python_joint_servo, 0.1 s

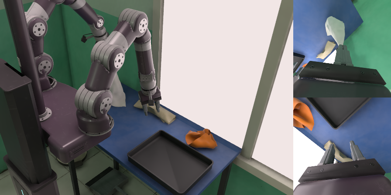R joints -9 33 17 117 -32 3 -19, 420 -140 150, 17 0 -99, -85 50 -15, 49. L joints 4 4 31 104 -2 23 -59, 463 217 291, 30 3 -95, 80 54 27, 2. Torso joints 795. Base. Camera -444 -913 1041, 60 56 -58, 69 -72 1
right.servo_j([-0.154, 0.577, 0.294, 2.050, -0.563, 0.057, -0.337])
right.gripper.move(0.049)
left.servo_j([0.062, 0.070, 0.542, 1.817, -0.032, 0.401, -1.028])
left.gripper.move(0.002)
torso.move(0.795)
base.move(0.000, 0.000, 0.000)

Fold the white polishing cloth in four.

right.servo_j([-0.154, 0.577, 0.295, 2.049, -0.564, 0.056, -0.337])
left.servo_j([0.018, 0.002, 0.539, 1.871, -0.063, 0.402, -1.105])
left.gripper.move(0.005)
